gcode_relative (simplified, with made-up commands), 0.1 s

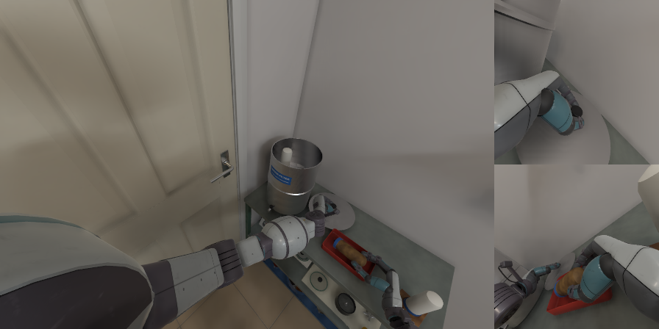R 559 -275 62, 55 80 -26, 82 -57 0, 41, tips 22 27 153, 29 88 154, 6 88 155. L 809 -150 42, 52 -67 -54, -79 -61 0, 11, tips 21 -36 153, 23 -80 154, 9 -56 78. Base. Camera 101 34 856, 68 30 -67, 41 -91 0

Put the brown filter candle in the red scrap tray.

T1 G91 G1 X0.8 Y0.5 Z1.9 A0.0 B0.0 C0.0 S26.3
T1 M100 (thumb) -2.2 -13.3 4.2
T1 M100 (index) 0.5 9.5 3.6
T1 M100 (middle) 0.4 4.2 1.1
T2 G91 G1 X0.0 Y0.0 Z0.0 A0.0 B0.0 C0.0 S0.0
